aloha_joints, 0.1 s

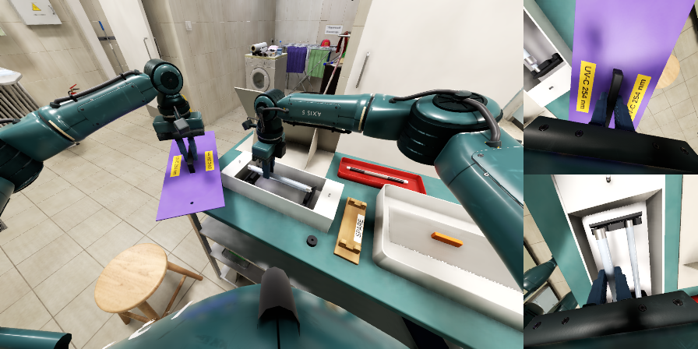R joints 98 5 -103 66 -77 83 -5, 524 12 105, -1 0 -100, 90 -43 -1, 15. L joints 88 43 -75 87 88 -103 63, 516 240 163, 1 0 -100, -32 95 0, 14. Torso joints 391. Base. Camera 113 6 466, 74 5 -67, 6 -100 0
[1.533, 0.756, -1.309, 1.526, 1.528, -1.798, 1.091, 0.12, 1.717, 0.083, -1.793, 1.151, -1.341, 1.447, -0.086, 0.14, 0.391, 0.000, 0.000, 0.000]

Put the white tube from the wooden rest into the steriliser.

[1.535, 0.756, -1.308, 1.527, 1.530, -1.800, 1.093, 0.00, 1.711, 0.084, -1.799, 1.156, -1.352, 1.432, -0.072, 0.09, 0.392, 0.000, 0.000, 0.000]
